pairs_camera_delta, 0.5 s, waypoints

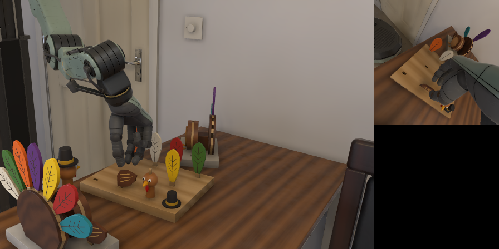R -152 86 899, -5 100 7, 43 -4 90, 26, tips 20 34 148, 30 78 150, 8 78 150, -13 49 80. Camera 477, 4 -95 -32

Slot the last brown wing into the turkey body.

position x=-4 y=+24 z=+4 rotation rx=-0.3 ry=-0.1 rz=+0.0 grip=-7 thumb thumb_x=+0 thumb_y=+4 thumb_z=+0 index index_x=+0 index_y=-4 index_z=+0 middle middle_x=+0 middle_y=-5 middle_z=+0 ring ring_x=+0 ring_y=+0 ring_z=+0
